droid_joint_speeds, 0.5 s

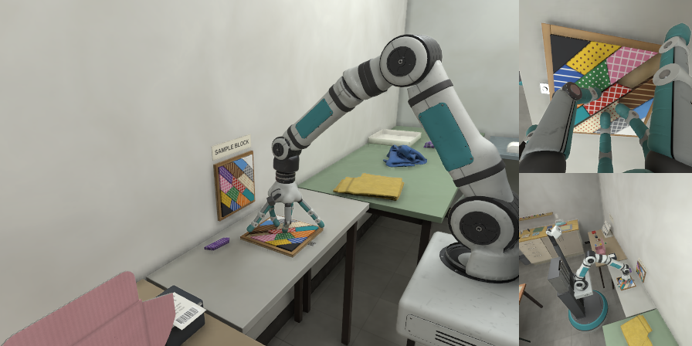R joints 6 24 106 4 47 36, 581 -47 34, 4 4 -100, 70 -71 0, 33, tips 0 -24 146, 110 -36 132, 15 20 146, -15 20 147, -112 -36 130. Torso joints 412. Base. Camera 48 778 542, 57 -76 -32, -81 -59 -4

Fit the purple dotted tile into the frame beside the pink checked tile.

[-0.14, -0.04, -0.07, -0.10, -0.12, 0.17, 0.79, 0.000, 0.000, 0.000, 0.003, -0.001, -0.002, 0.000, 0.000, 0.000, 0.000, 0.000, 0.000, 0.000, 0.000, 0.000, 0.000, 0.000, 0.000, 0.000]
